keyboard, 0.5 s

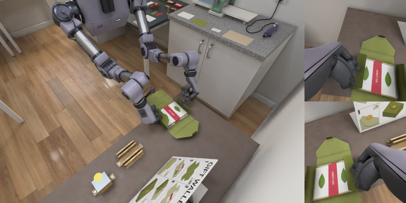R 23 706 468, 50 76 42, 13 42 -90, 0, tips 21 44 81, 20 47 124, 5 43 74, -11 40 66, -27 38 60. L 160 706 571, -55 76 -36, -83 -42 38, 0, tips 21 -44 80, 20 -47 125, 5 -43 75, -11 -40 66, -27 -37 60. Base. Camera 765, -1 78 63, 100 2 0

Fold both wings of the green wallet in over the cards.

R> d18 f7 w10 k17 q29 l15 L> a15 f6 s15 k20 e29 l12
